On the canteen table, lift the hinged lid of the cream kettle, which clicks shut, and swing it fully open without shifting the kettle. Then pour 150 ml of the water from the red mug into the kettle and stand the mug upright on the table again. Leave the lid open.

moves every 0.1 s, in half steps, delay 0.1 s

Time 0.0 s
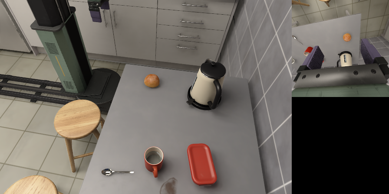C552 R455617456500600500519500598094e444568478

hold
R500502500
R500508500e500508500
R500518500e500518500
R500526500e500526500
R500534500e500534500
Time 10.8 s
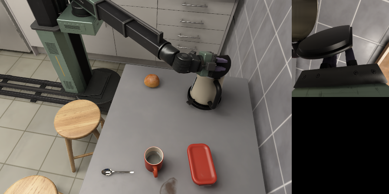C552 R586649412596520517511411543023e523640422

R502506474530498510500
R503506477527498511500
R502506481523500510500
R501506488516500509500
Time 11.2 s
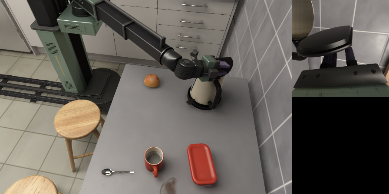C552 R587650406595521524516403521023e524640414

R500506493510500507500
R499504494
hold
hold
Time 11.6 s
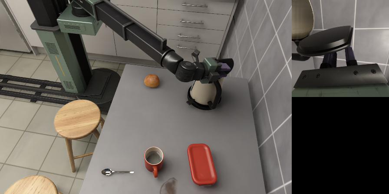C552 R587650405594522526519403512023e525640411

hold
R501504498500500503533
hold
hold
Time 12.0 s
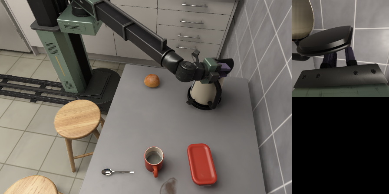C552 R587650405594522526519403512023e525640411

hold
hold
hold
hold
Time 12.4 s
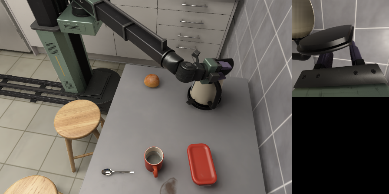C552 R587651404594523526520403512050e525640411

R500500500
R492500497
R483498490
R469500481497498500500
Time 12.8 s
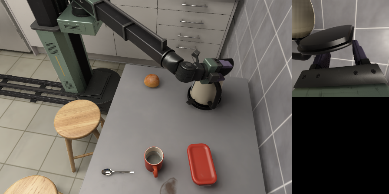C552 R586651404594523526520403512056e525640411

R457506475492496501500
R449514471483492502500
R447520475475486503500
R445530473467482507500
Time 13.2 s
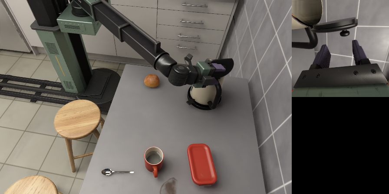C552 R577652399592526528521404520056e517639406

R445540476459478511500
R445548476454474515500
R449554479451472518500
R451558478450472520500
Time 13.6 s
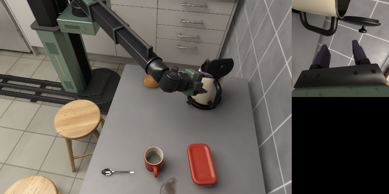C552 R565660394585542532522417551056e510639399

R456558479450470523500
R460558480451470528500
R462554481453470529500
R462550481453468529500
